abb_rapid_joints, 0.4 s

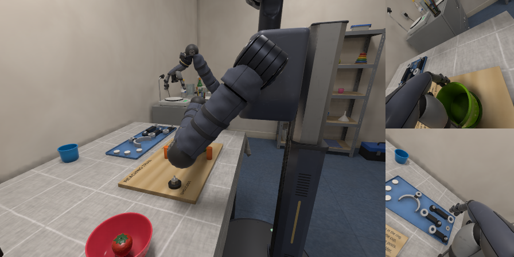R joints 45 34 -11 117 39 -114 25, 530 -279 1058, 0 0 -100, 100 0 0, 96, tips 15 -12 123, 23 106 124, 6 106 125, -10 40 66, -21 39 59. L joints 37 10 -73 112 29 -75 20, 342 -132 823, -1 0 -100, -43 90 0, 96, tips 15 12 123, 24 -106 124, 6 -106 125, -10 -40 66, -21 -40 59. Torso joints 683. Base. Camera 68 754 1185, 31 -90 -32, -95 -32 -2
T_ROB_R: MoveAbsJ [45.2,34.1,-10.7,117.1,38.7,-114.0,25.4], vmax, fine, tool0;
T_ROB_R: g_MoveTo 96.0;
T_ROB_R: Set_thumb [15.0,-12.3,123.0];
T_ROB_R: Set_index [23.2,105.5,124.3];
T_ROB_R: Set_middle [5.9,106.1,125.3];
T_ROB_R: Set_ring [-9.7,39.8,66.3];
T_ROB_R: Set_little [-21.5,38.9,59.5];
T_ROB_L: MoveAbsJ [37.3,9.9,-72.6,112.4,29.4,-75.4,20.0], vmax, fine, tool0;
T_ROB_L: g_MoveTo 96.0;
T_ROB_L: Set_thumb [15.0,12.0,123.1];
T_ROB_L: Set_index [23.9,-106.1,123.8];
T_ROB_L: Set_middle [5.9,-106.5,125.2];
T_ROB_L: Set_ring [-10.0,-39.9,65.6];
T_ROB_L: Set_little [-21.5,-39.7,58.9];
Set_torso [682.6];
Set_base [0.0,0.0,0.0];

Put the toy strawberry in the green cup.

T_ROB_R: Set_thumb [14.9,-11.9,123.1];
T_ROB_R: Set_index [22.6,105.6,124.3];
T_ROB_R: Set_middle [5.4,106.2,125.3];
T_ROB_R: Set_ring [-9.8,39.8,66.2];
T_ROB_R: Set_little [-20.5,38.5,60.1];
T_ROB_L: MoveAbsJ [40.4,9.1,-69.9,116.2,33.3,-81.1,20.8], vmax, fine, tool0;
T_ROB_L: g_MoveTo 95.7;
T_ROB_L: Set_thumb [15.0,11.5,122.9];
T_ROB_L: Set_index [23.8,-106.6,123.9];
T_ROB_L: Set_middle [5.8,-106.7,125.2];
T_ROB_L: Set_ring [-10.0,-40.0,65.7];
T_ROB_L: Set_little [-21.3,-38.7,60.1];
Set_base [0.1,0.0,0.0];
